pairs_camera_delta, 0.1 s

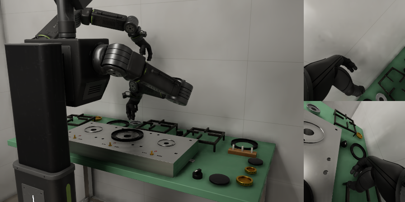R -104 88 1480, 11 99 11, -46 -5 89, 18, tips 13 24 104, 20 55 105, 5 55 105, -8 34 55, -18 33 50. L -34 -223 1502, 1 97 23, -59 18 -78, 46, tips 13 -9 105, 20 -67 106, 5 -69 105, -8 -34 56, -18 -33 50. Base. Camera 521, -1 -97 -22

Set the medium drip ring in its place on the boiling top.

R: position x=+67 y=+9 z=-31 rotation rx=+1.1 ry=+3.4 rz=+0.8 grip=-1 thumb thumb_x=+0 thumb_y=-1 thumb_z=+0 index index_x=+0 index_y=+0 index_z=+0 middle middle_x=+0 middle_y=+0 middle_z=+0 ring ring_x=+0 ring_y=+0 ring_z=+0 little little_x=+0 little_y=+0 little_z=-1 | L: position x=-21 y=+62 z=+39 rotation rx=+0.0 ry=+8.3 rz=+2.0 grip=-19 thumb thumb_x=+0 thumb_y=-11 thumb_z=+0 index index_x=+0 index_y=+7 index_z=+0 middle middle_x=+0 middle_y=+12 middle_z=+0 ring ring_x=+0 ring_y=+0 ring_z=+0 little little_x=+0 little_y=+0 little_z=+0 | base forward=+0 left=+0 turn_left=+0.0
